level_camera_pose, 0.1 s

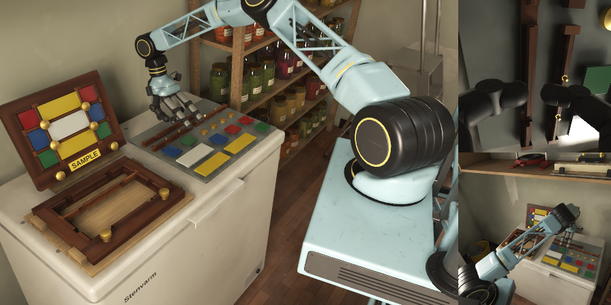R -186 748 1220, 19 97 -15, 77 -25 -59, 11, tips 0 -18 158, 30 125 157, 0 16 160, -30 125 157. Base. Camera 1649, 2 58 81, 100 -4 0
R454687555519597485577475441011t500500500i500500500m500500500r500500500 B500500500

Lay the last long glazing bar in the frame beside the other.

R454691555520597485577475441011m500501500
